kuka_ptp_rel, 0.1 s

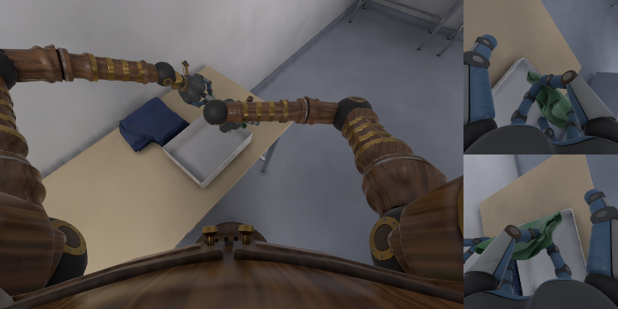R joints 26 64 -101 115 27 -104 -76, 652 -24 1018, 57 -21 -80, -76 25 -60, 7, tips 0 -15 178, 115 0 177, 4 12 176, -116 0 177. L joints 40 92 -120 98 77 -23 -155, 784 90 1018, 38 -48 -79, 62 -50 60, 2, tips 0 12 175, 115 0 177, 0 -10 173, -123 0 175. Torso joints 476. Base. Camera 103 -1 1701, 46 -2 -89, -3 -100 0

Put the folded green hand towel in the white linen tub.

R: PTP_REL {A1 -0.14, A2 -0.26, A3 -0.31, A4 -0.34, A5 -0.33, A6 0.26, A7 0.15}
R: GRIP(0.0)
L: PTP_REL {A1 -0.24, A2 -0.15, A3 -0.25, A4 -0.41, A5 0.20, A6 -0.09, A7 -0.41}
L: GRIP(0.0)
